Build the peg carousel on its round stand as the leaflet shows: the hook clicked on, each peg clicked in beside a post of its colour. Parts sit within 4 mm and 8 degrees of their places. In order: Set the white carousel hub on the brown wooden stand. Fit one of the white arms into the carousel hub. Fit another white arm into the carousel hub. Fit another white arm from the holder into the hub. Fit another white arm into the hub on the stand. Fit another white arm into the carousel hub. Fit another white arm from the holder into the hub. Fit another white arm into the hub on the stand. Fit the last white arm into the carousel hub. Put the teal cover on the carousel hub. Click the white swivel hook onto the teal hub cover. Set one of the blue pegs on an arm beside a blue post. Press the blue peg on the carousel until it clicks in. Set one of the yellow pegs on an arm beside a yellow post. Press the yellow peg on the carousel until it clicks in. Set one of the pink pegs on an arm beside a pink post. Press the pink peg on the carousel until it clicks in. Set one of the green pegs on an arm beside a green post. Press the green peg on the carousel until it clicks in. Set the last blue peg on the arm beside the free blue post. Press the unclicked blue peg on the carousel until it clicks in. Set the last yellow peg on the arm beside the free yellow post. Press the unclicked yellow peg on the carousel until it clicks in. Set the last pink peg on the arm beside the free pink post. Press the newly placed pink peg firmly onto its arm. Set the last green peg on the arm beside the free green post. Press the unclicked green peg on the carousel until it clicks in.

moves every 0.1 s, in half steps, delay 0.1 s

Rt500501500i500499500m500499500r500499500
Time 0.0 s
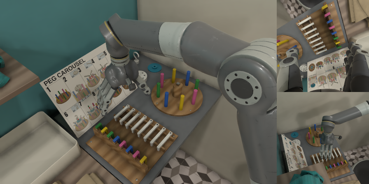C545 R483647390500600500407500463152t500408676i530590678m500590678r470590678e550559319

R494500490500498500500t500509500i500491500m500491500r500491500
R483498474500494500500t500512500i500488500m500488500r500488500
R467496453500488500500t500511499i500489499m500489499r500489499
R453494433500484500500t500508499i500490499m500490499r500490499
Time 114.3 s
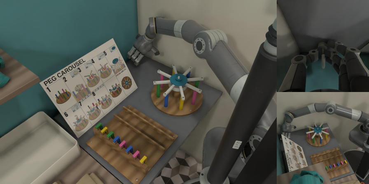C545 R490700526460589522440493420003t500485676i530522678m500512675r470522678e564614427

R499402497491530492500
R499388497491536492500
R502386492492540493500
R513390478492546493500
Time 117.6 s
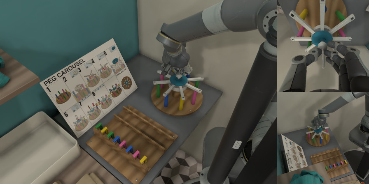C545 R543664450524589538424493564003t500485676i530522678m500512675r470522678e577551356

R502510501
R501510503498502499500
R500510500
R500510500
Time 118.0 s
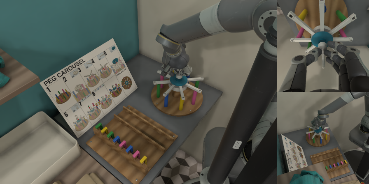C545 R544666450526589537425494566003t500485676i530522678m500512675r470522678e575551357

R501510498
R501510498
R500508500
R500500500
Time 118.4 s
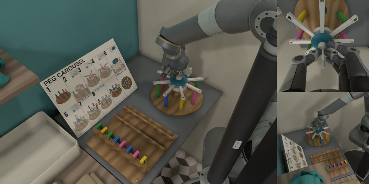C545 R544668450526589537425494566003t500485676i530522678m500512675r470522678e574552358

Rt500500499
Rt500499499
Rt500500498
Rt500502498
Rt500505498
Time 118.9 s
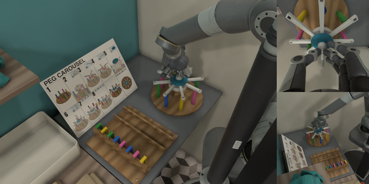C545 R543668450526589537425494566004t500483676i530522678m500510674r470522678e574552358

Rt500507498
R501504498
R501510498
R501516498t500502500
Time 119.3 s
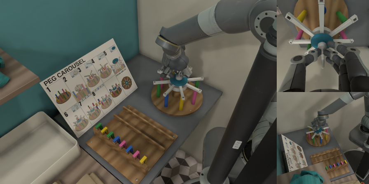C545 R543668450525589538425494566004t500484676i530522678m500511674r470522678e574552358

R503520499t500503501
R503522499t500505501
Rt500506500
Rt500507499
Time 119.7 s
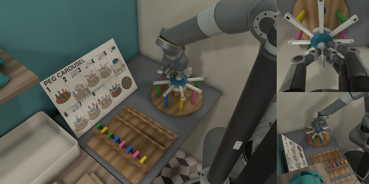C545 R543669451525589538425493566003t500484677i530522678m500511674r470522678e574552358

Rt500507499
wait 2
Rt500500499
R500514500m500495499
R501508498t500500501m500500501
R503502499t500499500i500502500m500502500r500502500
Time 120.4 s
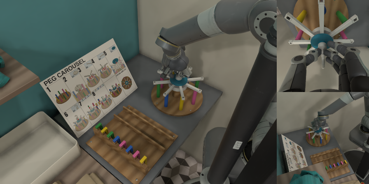C545 R543668450525589538425494566004t500484676i530522678m500512674r470522678e574552358

R503500499t500497500i500504500m500503500r500504500
R500500500t500495500i500505500m500504500r500505500
R500496500t500485500i500509500m500511501r500508500
R500478500t500480499i500509500m500516503r500509500
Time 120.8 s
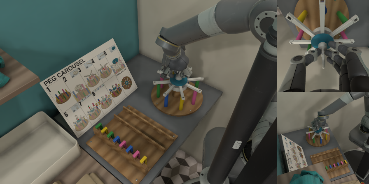C545 R544668450526589537425494566011t500482676i530526678m500516675r470526678e574552358

R500456500t500486499i500505500m500512503r500505500
R500428500502502501500t500494500i500499500m500505502r500499500
R496414495501506503500t500501500i500497500
R472430472500516507500t500501500i500497500
